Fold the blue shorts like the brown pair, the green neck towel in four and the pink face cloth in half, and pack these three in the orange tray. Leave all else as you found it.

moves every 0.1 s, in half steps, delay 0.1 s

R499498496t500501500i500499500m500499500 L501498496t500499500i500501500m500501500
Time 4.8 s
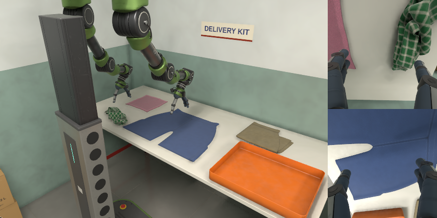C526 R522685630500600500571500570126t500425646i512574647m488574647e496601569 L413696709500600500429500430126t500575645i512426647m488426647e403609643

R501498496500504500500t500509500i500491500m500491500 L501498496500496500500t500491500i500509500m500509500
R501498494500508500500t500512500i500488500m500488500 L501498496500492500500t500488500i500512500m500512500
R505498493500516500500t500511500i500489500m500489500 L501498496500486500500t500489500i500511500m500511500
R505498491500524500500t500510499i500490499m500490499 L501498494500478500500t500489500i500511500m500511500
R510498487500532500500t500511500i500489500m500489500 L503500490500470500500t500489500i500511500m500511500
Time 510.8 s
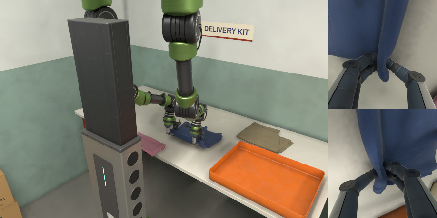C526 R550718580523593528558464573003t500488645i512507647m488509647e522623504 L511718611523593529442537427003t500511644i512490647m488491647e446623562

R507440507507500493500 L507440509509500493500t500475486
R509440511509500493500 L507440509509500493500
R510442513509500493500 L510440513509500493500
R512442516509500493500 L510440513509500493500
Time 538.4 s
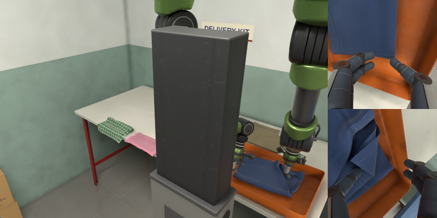C526 R664715507545585529572447545086t500448646i512551647m488551646e611618433 L589708504520595524437531429030t500524646i512477647m488477646e511626474

R513486508
R511488507
R510490503
R506492503
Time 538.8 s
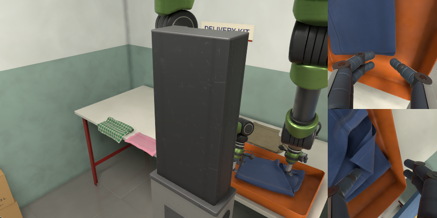C526 R667713508545585529572447545086t500448646i512551647m488551646e613617435 L589708504520595524437531429030t500524646i512477647m488477646e510626474

R504494501
hold
hold
R498498498
hold
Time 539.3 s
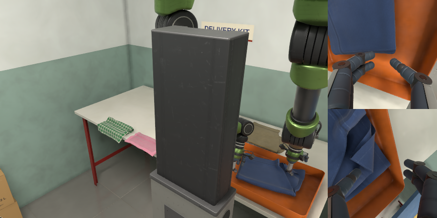C526 R668712509545585529572447545086t500448646i512551647m488551646e614617435 L589708504520595524437531429030t500524646i512477647m488477646e510626474

hold
R498500498 L502498502498500500500t500503500i500497500m500497500
R498504498 L505498505498500502500t500512500i500489500m500488500
R496508498 L509496509496500503500t500517500i500483500m500483500
R496510498 L515496512495500505500i500486500
R495510495 L518496514493502505500m500492500
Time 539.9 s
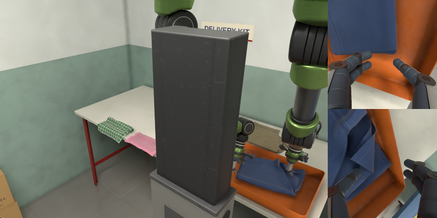C526 R668713508545585529572447545086t500448646i512551647m488551646e614617436 L590707505519596522437530428048t500534646i512468647m488468647e512626475

R493508493 L520498517493502507500
R491506489 L522500517491500507500
R490502487 L524500517491500507500
R486500484 L524502517491500507500
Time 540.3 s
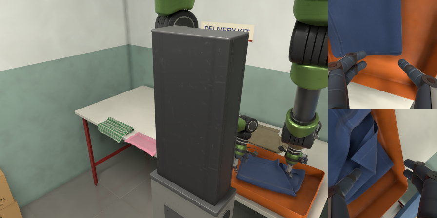C526 R667715508545585529572447545085t500448646i512551647m488551646e613617435 L593707508516597518435524428064t500541646i512460647m488460647e519626478

R484500482 L524504517493500507500
R484500482 L522508517493500507500
R484500480t500499500 L522508517493500507500
R485500478 L522510517493500507500
